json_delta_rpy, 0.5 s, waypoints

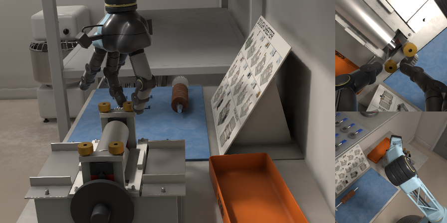R 697 -184 194, 1 1 -100, -72 70 0, 33, tips 0 -29 176, 30 123 159, 0 27 178, -30 123 158. Camera 892 -1083 503, -12 93 -35, 99 12 -4

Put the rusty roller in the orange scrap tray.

{"arm": {"position": {"x": -0.4, "y": -0.1, "z": 53.9}, "thumb": {"thumb_x": 0.0, "thumb_y": -0.7, "thumb_z": 0.1}, "index": {"index_x": 0.0, "index_y": 2.6, "index_z": -2.7}, "middle": {"middle_x": 0.0, "middle_y": -0.2, "middle_z": -0.1}, "ring": {"ring_x": 0.0, "ring_y": 2.4, "ring_z": -2.5}}}
